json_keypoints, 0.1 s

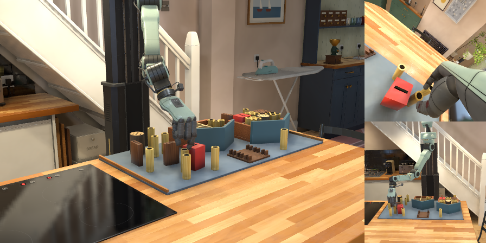R 699 -388 1049, 0 0 -100, 100 -10 0, 22, tips 20 27 149, 20 83 150, 8 53 89, -13 49 79. Base. Camera 1712 -1405 1494, -69 68 -25, 71 71 0
{"arm": {"points": [699.1, -388.6, 1168.8, 678.0, -386.4, 1048.8, 719.6, -390.4, 1048.7], "thumb": [19.7, 27.2, 148.5], "index": [19.9, 83.5, 150.1], "middle": [8.2, 52.7, 88.5], "ring": [-13.3, 48.6, 78.9]}, "base": [0.0, 0.0, 0.000]}

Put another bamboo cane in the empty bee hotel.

{"arm": {"points": [700.0, -384.7, 1154.6, 680.7, -382.8, 1034.6, 719.0, -386.5, 1034.6], "thumb": [19.7, 29.2, 148.5], "index": [19.9, 80.5, 150.1], "middle": [8.2, 52.7, 90.2], "ring": [-13.3, 48.6, 80.3]}, "base": [0.1, 0.0, 0.000]}
